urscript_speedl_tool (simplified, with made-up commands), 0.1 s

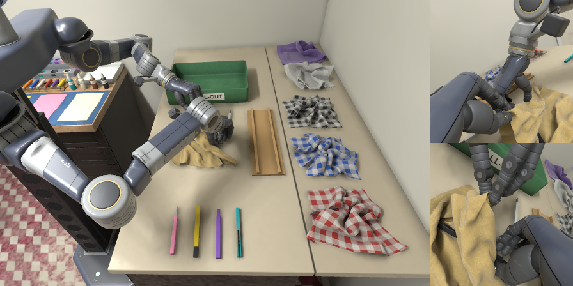R -40 624 655, 0 100 1, 30 -1 96, 15, tips 15 32 124, 21 62 125, 4 63 125, -13 63 121, -28 65 109. L -102 549 707, 32 86 -40, -84 46 30, 0, tips 17 -40 125, 23 -53 127, 8 -50 126, -12 -47 122, -27 -49 109. Base. Camera 641, -5 70 72, 100 7 0

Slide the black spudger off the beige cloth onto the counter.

right: speedl(in_tool([0.015, -0.002, 0.003, 0.00, 0.00, 0.00]), a=5)
right: rq_move(213)
right: set_thumb([0.000, 0.000, 0.000])
right: set_index([0.000, 0.000, 0.000])
right: set_middle([0.000, 0.000, 0.000])
right: set_ring([0.000, 0.000, 0.000])
right: set_little([0.000, 0.000, 0.000])
left: speedl(in_tool([0.000, 0.000, 0.000, 0.00, 0.00, 0.00]), a=5)
left: rq_move(254)
left: set_thumb([0.000, 0.000, 0.000])
left: set_index([0.000, 0.000, 0.000])
left: set_middle([0.000, 0.000, 0.000])
left: set_ring([0.000, 0.000, 0.000])
left: set_little([0.000, 0.000, 0.000])
set_base([0.000, 0.000, 0.00])
